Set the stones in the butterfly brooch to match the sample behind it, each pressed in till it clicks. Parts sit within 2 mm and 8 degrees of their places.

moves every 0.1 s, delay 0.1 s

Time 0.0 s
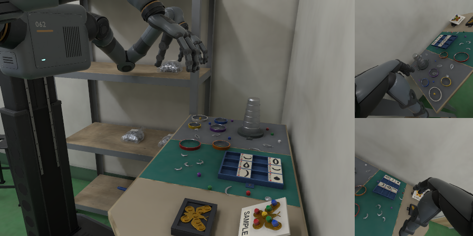C519 R501527439500600501586500450096t517487622i529606624m506607625r482607621e409489394 L518539560500600500414500551096t517513622i529394623m506393625r482393621e434547603

hold
B504500495
B514500482
R501501498 B528499464
L504501495 B540498448
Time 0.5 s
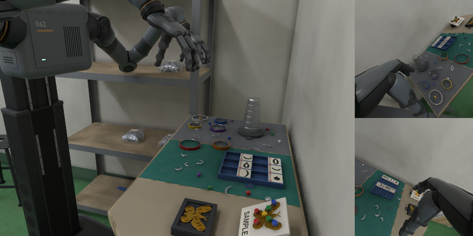C519 R501526435501600500585500447096t517487622i529606624m506607625r482607621e409489393 L521539555501600499416501554096t517513622i529394623m506393625r482393621e437547601

R504504492 L505502492 B548497437
L503501493 B553497433
L500499497 B552497435
B548497441
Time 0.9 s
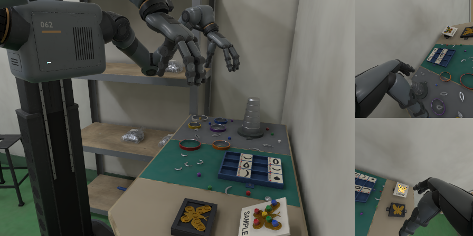C519 R503528397500600501574501432096t517487622i529606623m506607625r482607621e404489376 L546540512500600500427500569096t517513622i529394623m506393625r482393621e469547576

R497498503 B540498450
B528499466
R499499503 L498499503 B514499484
R499497506 L498499506
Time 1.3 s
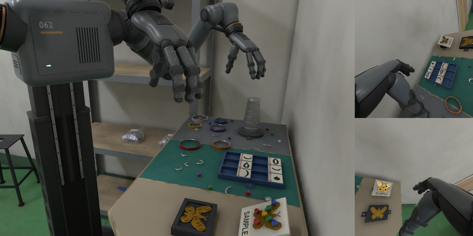C519 R499528370500600502563501423096t517487622i529606623m506607625r482607621e397489362 L558539478500600500437500578096t517513622i529394623m506393625r482393621e494547549

hold
L498499505
hold
hold
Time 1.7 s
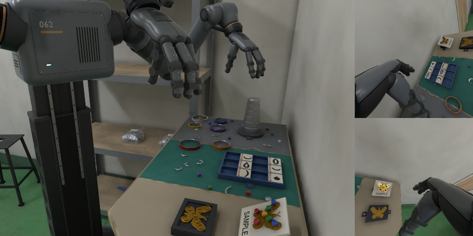C519 R499527374500600500564500423096t517487622i529606623m506607625r482607621e398489362 L557539481500600499437501578096t517513622i529394623m506393625r482393621e493547549

hold
hold
hold
hold
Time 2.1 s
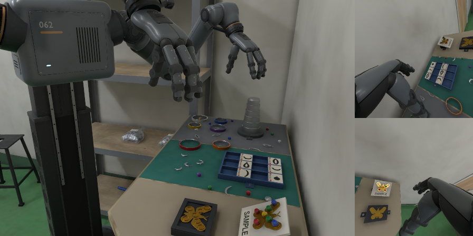C519 R499528372500600501564501423096t517487622i529606623m506607625r482607621e398489362 L557539480500600500437500578096t517513622i529394623m506393625r482393621e493547549

hold
Lm500502500
Lm500519499r501511502
Lm500544486r504542495
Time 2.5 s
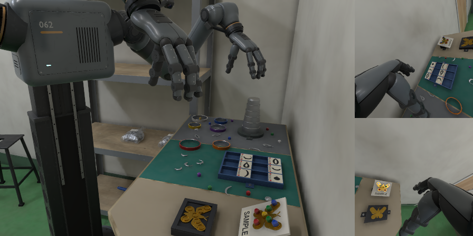C519 R499528372500600501564500423096t517487622i529606623m506607625r482607621e398489362 L557539480500600500437500578096t517513622i529394623m506399625r482395622e493547549

Li500501500m500555464r505563468
Lm500542457r504551450
Lm500518469r501524457
hold
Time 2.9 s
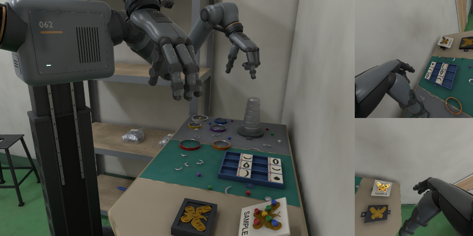C519 R499527372500600501564500423096t517487622i529606623m506607625r482607621e398489362 L557539480500600500437500578071t517513622i529395624m506456582r487460577e493547549

Lm500501494r500501493
Li500501501m500501496r500499494
L501499501t500494502i499511502
L502497503t500489502i498517500m500500498
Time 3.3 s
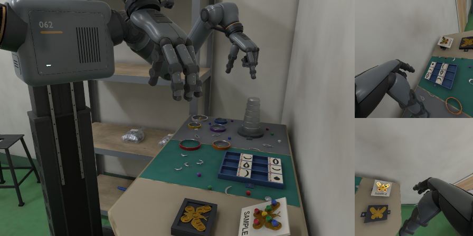C519 R499527372500600501564500423096t517487622i529606623m506607625r482607621e398489362 L557539480500600500437500578068t517512622i529398625m506457576r487460567e494547549

L507498507t500488501
L513501513t500489499i499510492
L520505520t500491494i499510486
L525509525t500488487i499510486
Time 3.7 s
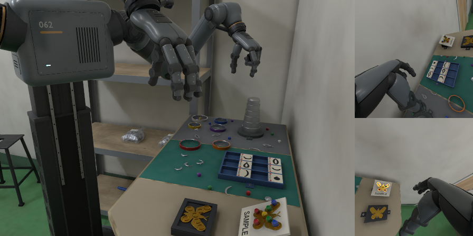C519 R499527372500600501564500423096t517487622i529606623m506607625r482607621e398489362 L561539484500600500437500578046t517498623i527416620m506456575r487460566e494546549

L530513530t500488486i499510492
L533515533t500489489i499510497
L533518533t500490495i499511500
L533521533t500490498i499505500
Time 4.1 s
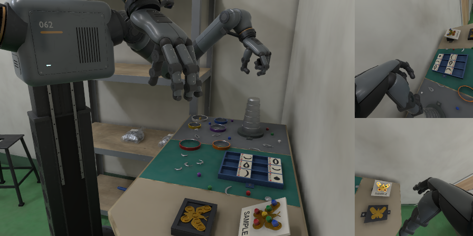C519 R499527372500600501564500423096t517487622i529606623m506607625r482607621e398489362 L575545497500600499437500578024t517483608i526429609m506456575r487460566e494545550

L531525531t500491500i500502500
L530528530t501498499i500504498m500500499r500500499
L529532528t500503500i500502500m500500501r500500501
L527535526t500499500m500500501r500500501
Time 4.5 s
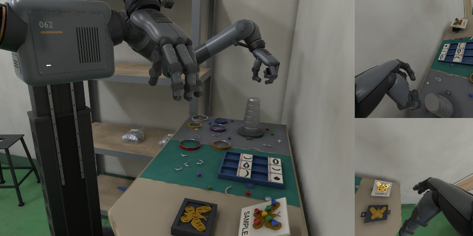C519 R499527372500600501564500423096t517487622i529606623m506607625r482607621e398489362 L590558512500600499437500578014t518476607i526436608m506456575r487460566e497544549

L524538523
L521542521500499500500t500496500
L518545518t500497499i500504498m500500499r500500499
L515547514t500493497i499509496m500501497r500500497
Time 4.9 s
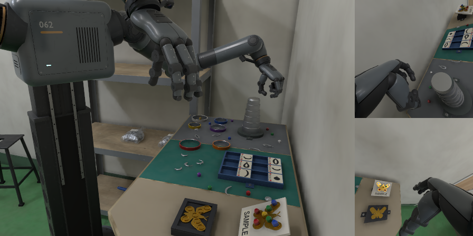C519 R499527372500600501564500423096t517487622i529606623m506607625r482607621e398489362 L599573520499600499437500577011t517473608i526435609m506456575r487460567e499544547

L511547510t500499500i500501500m500500499r500500499
L507545507i500496502m500500501r500500501
L504539503
L502533501
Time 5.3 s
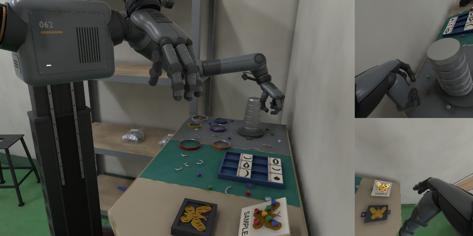C519 R499527372500600501564500423096t517487622i529606623m506607625r482607621e398489362 L603593525499600499436500577008t517471607i525437609m506457575r487460566e502545542

L500524501
L500516500
L500509500
L500504500
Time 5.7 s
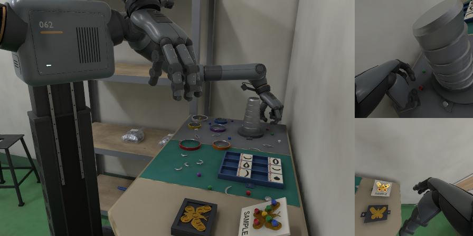C519 R499527372500600501564500423096t517487622i529606623m506607625r482607621e398489362 L604603525500600500437500577009t517472607i526435609m506456575r487459567e503547539

L500502500
hold
hold
L500500499
L500503498
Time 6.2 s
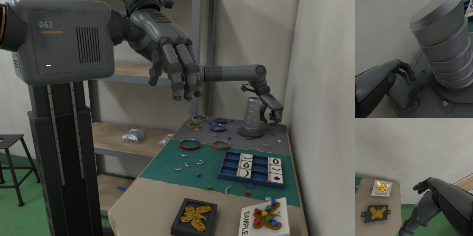C519 R499527372500600501564500423096t517487622i529606623m506607625r482607621e398489362 L604604525500600500436500577009t517472607i526435609m506456575r487459567e503547538

L501507497
L501510498
L501511499
L500511500
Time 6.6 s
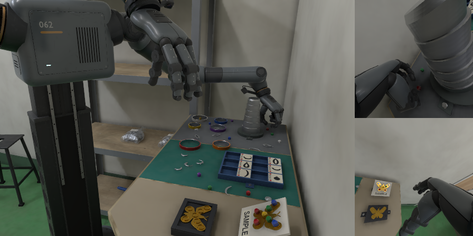C519 R499527372500600501564500423096t517487622i529606623m506607625r482607621e398489362 L604607524500600500436500577009t517472607i526435609m506456575r487459567e504548536

L500510500
L500509500
L500508500
L499506500
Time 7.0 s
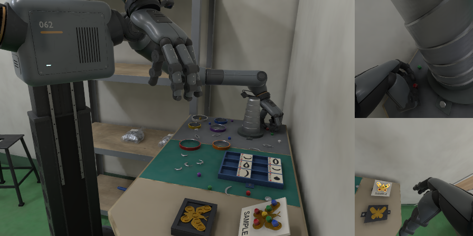C519 R499527373500600501564500423096t517487622i529606623m506607625r482607621e398489362 L604611524500600500436500577009t517472607i526436609m506456575r487459567e505548535

hold
hold
Lt500500501
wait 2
L499504501
L499502501t500498501i500502501
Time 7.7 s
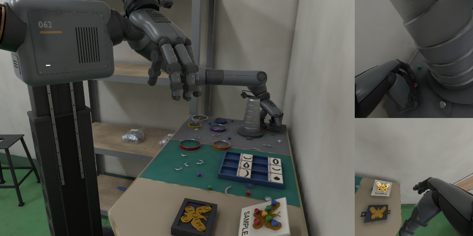C519 R499527372500600501564500423096t517487622i529606623m506607625r482607621e398489362 L604611524500600500436500577009t517472607i526436609m506456575r487459567e505548535

L499501500t500496500i500505500
Lt500496500
Li500505500
Lt500498500i500505500
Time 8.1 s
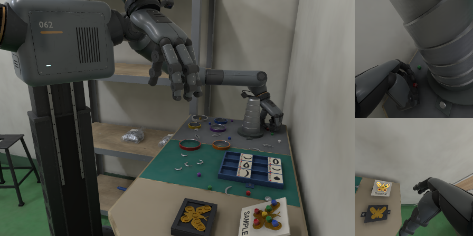C519 R499527372500600501564500423096t517487622i529606623m506607625r482607621e398489362 L604611524500600500436500577004t517469607i525440609m506456575r487459567e505548535

Li500505500
Lt500497500i500505500
Lt500501500i500501500
L500502501t500498499i500502499m500500498r500500499
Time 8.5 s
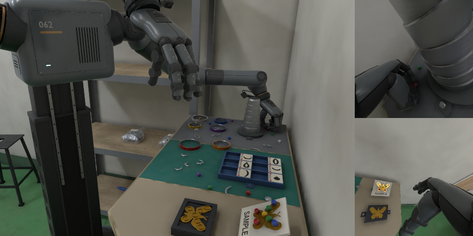C519 R499527372500600501564500423096t517487622i529606623m506607625r482607621e398489362 L604610524500600500436500577001t517468608i525444609m506456575r487459567e505548535

Lt501496498i500504497m500500497r500500497
L500501501t501495498
L500496501t501494498i500506497m500500497r500500497
L500489501m500500497r500500497
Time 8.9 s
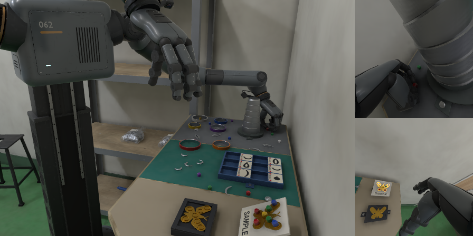C519 R499527372500600501564500423096t517487622i529606623m506607625r482607621e398489362 L604611524500600500436500577000t517467607i525444608m506456572r487459564e505548535

L500479500t501497499i500504499m500500497r500500497
L500470500t501498500i500502500m500500497r500500497
L500460500i500502499m500500497
L499453499r500499498
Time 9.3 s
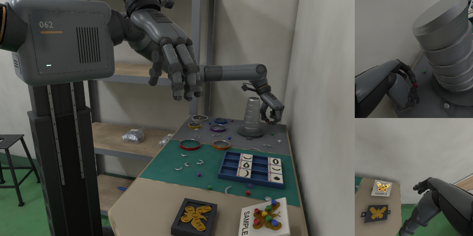C519 R499527372500600501564500423096t517487622i529606623m506607625r482607621e398489362 L604598524500600500436500577000t517467607i525444609m506456568r487459560e503546539

L496449495r500499499
L492448488500502500500
L486451479500503500500t501496498i500503498m500499499
L481457471500503500500i500504498m500499498r500499499
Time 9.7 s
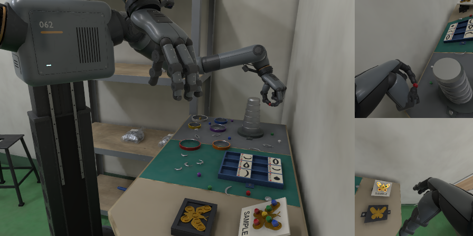C519 R499527373500600501564500423096t517487622i529606623m506607625r482607621e398489362 L602579520501600500438500578000t517467608i525445609m506456567r487458559e502544544

L477464464500504500500t501495498r500499498
L475469461500505501500t501495498i500505498m500500498
L474475459500506501500t501494498i500505497
L473479456499506501500i499506497r500500499
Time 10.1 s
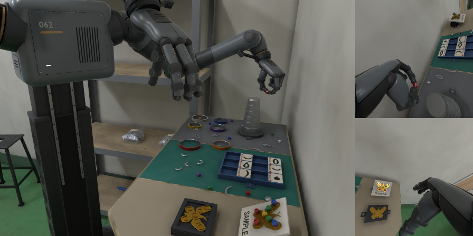C519 R499527372500600501564500423096t517487622i529606623m506607625r482607621e398489362 L592563505501600501443500582000t517467607i525445609m506455565r486458557e499545546

L472482455499505501500t501494498m500500499
L471484454500505500500
L471487454500506500500
L471489453499506500500
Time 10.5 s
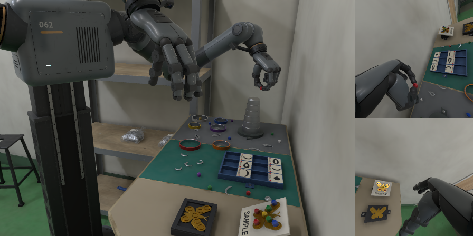C519 R499527372500600501564500423096t517487622i529606623m506607625r482607621e398489362 L579556485501600501449500586000t516466607i525445609m506455564r486458557e498547545

L471491453499506501500
L470493454500506501500
L470494453500506500500
L471495453499506500500
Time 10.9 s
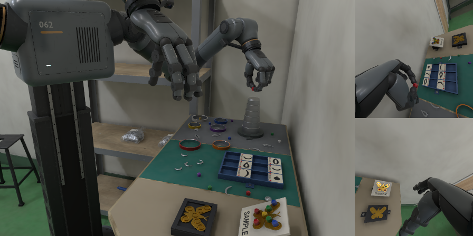C519 R499527372500600501564500423096t517487622i529606623m506607625r482607621e398489362 L564552463500600501458499591000t516466607i525445609m506455564r486458557e501548540

L470497452499506500500t502495499i500505498
L470499452500506500500t502496499i500504498
L470501453500506500500t502497499i500503499m500500501r500500501
L470502453499506500500m500500502r500500502
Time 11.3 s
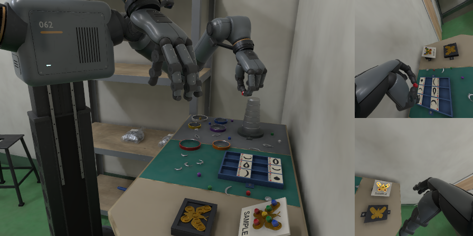C519 R499527373500600501564500423096t517487622i529606623m506607625r482607621e398489362 L552551445500600501466499594000t517467608i525445609m506455564r486458557e505548535

L470504453499506500500i500503498m500500503r500501502
L470505452499506500500r500501502
L470507453499506500500
L471510453500505501500t501496498i500504498
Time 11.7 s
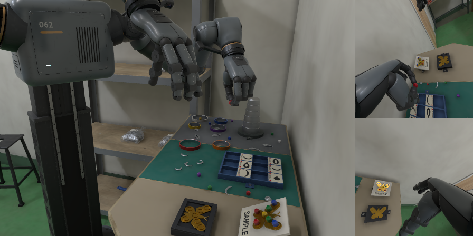C519 R499527373500600501564500423096t517487622i529606623m506607625r482607621e398489362 L539553424501600500474500597000t517467608i525445609m506456566r487458559e510548525

L471512454500505501500t501495498i500505498m500500499r500499499
L470514454499506500500i500505497m500500498r500499498e501508465
L471517455499506500500t501494498i499506497
L472521456499505500500m500500498
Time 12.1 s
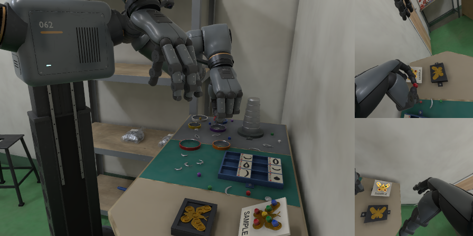C519 R499527372500600501564500423096t517487622i529606623m506607625r482607621e398489362 L524560402500600501483499599000t517466607i525445609m506455565r487458558e513550507

L474526458499505500500r500500499
L475531461499505500500
L479538468499504500500
L484545475499503500500
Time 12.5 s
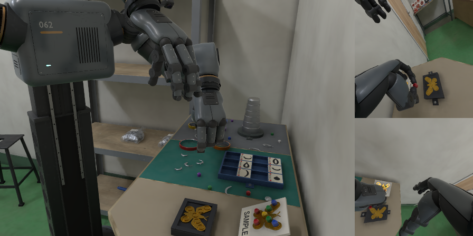C519 R499527372500600501564500423096t517487622i529606623m506607625r482607621e398489362 L513573386500600501491499600000t517466607i525445609m506455564r486458557e509554495

L492549486
L497550495
L500545501
L501536502
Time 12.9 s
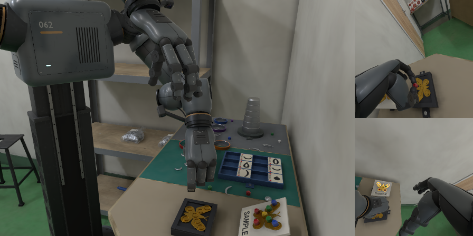C519 R499527372500600501564500423096t517487622i529606623m506607625r482607621e398489362 L511591382500600500492500600000t517466607i525445609m506455564r486458557e505557494

L501526501t502495498
L501517501t502497499i500503498
L500509501m500500501r500500501
Lm500500502r500500502
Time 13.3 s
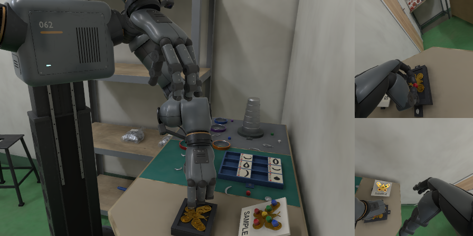C519 R499527372500600501564500423096t517487622i529606623m506607625r482607621e398489362 L511602382500600500492500600000t517467608i525445609m506455564r486458557e502560495

Lm500500503r500501502
L500499500r500501502
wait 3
L500499499
hold
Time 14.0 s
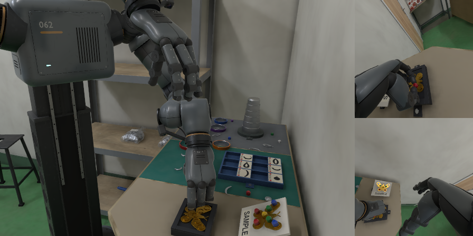C519 R499527372500600501564500423096t517487622i529606623m506607625r482607621e398489362 L511602382500600500492500600000t517467608i525445609m506455567r487459560e502560495

hold
hold
L500501501
hold
L500501500
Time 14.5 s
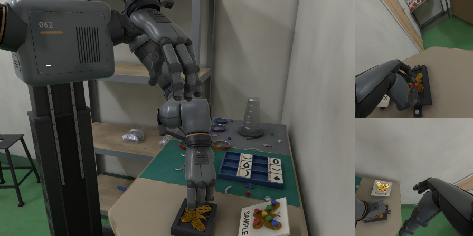C519 R499527372500600501564500423096t517487622i529606623m506607625r482607621e398489362 L511602382500600500492500600000t517467608i525445609m506455567r487459560e502560495

hold
L500500500
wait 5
L500501501
hold
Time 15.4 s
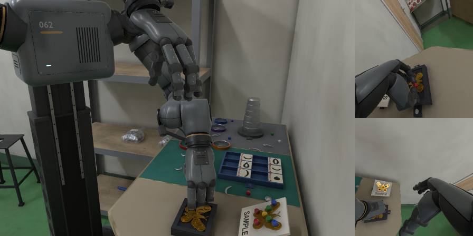C519 R499527372500600501564500423096t517487622i529606623m506607625r482607621e398489362 L511602382500600500492500600000t517467608i525445609m506455567r487459560e502560495

L500500500
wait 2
L499503500
L499506500
L499507500
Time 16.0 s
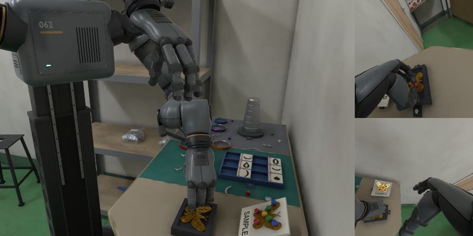C519 R499527372500600501564500423096t517487622i529606623m506607625r482607621e398489362 L511603382500600500492500600000t517467608i525445609m506455567r487459560e502560495

L500505500
L500503500
L500502500
hold
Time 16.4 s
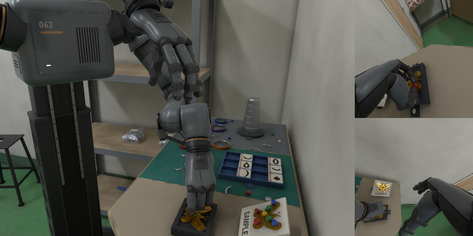C519 R499527372500600501564500423096t517487622i529606623m506607625r482607621e398489362 L511605382500600500492500600000t517466608i525445609m506455567r487459560e501561495

hold
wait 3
Lt500499499i500501499
Lt501500500i500501500
Lt500501500i500499500
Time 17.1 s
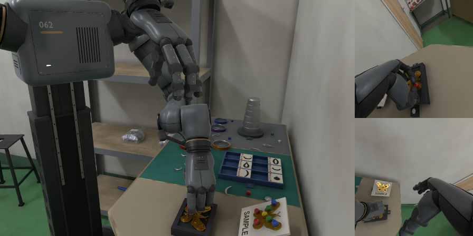C519 R499527372500600501564500423096t517487622i529606623m506607625r482607621e398489362 L511605382500600500492500600000t517466607i525445609m506455567r487459560e501561495

Lt500502500i500498500
Lt500503500i500497500
Lt500503500i500497500
Lt500507500i501493500m500501503r500501503
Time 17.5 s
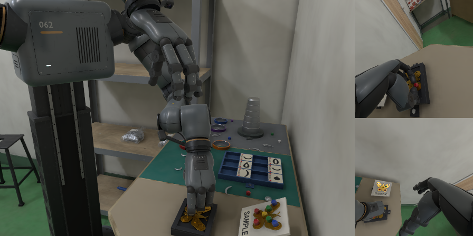C519 R499527372500600501564500423096t517487622i529606623m506607625r482607621e398489362 L511605382500600500492500600002t517468607i525443609m506455567r487459560e501561495

Lt500503500m500501505r500501505
Lm500500506r500501505
Li500498500m500500505r500500504
L500498500
